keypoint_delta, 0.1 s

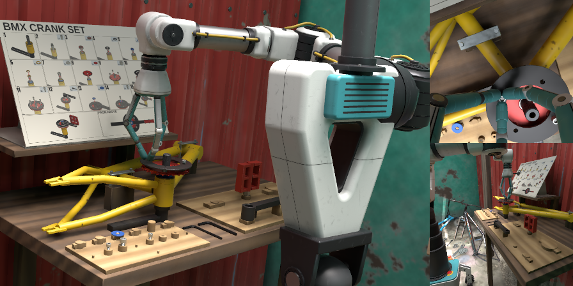R -117 375 1482, 2 100 2, 100 -2 -7, 5, tips 0 -7 199, 8 4 199, -9 6 199. Base. Camera 531, 2 22 98, 99 -11 0

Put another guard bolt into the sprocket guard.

R502500503506500505489501486t500505498i492496497m506496497 B500500500
